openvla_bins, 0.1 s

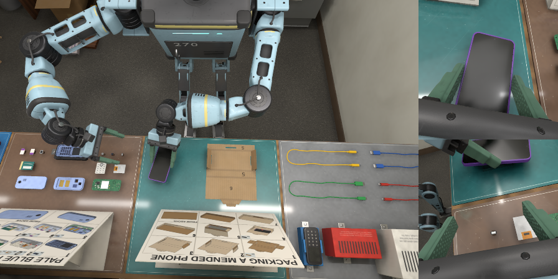R -343 35 904, 71 30 64, -3 92 -39, 96. L -181 86 923, -17 90 40, -97 -22 8, 69. Base. Camera 932, 0 -38 -93

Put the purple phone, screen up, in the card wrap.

128 128 128 128 128 128 222 136 124 121 130 133 141 128 128 128 128
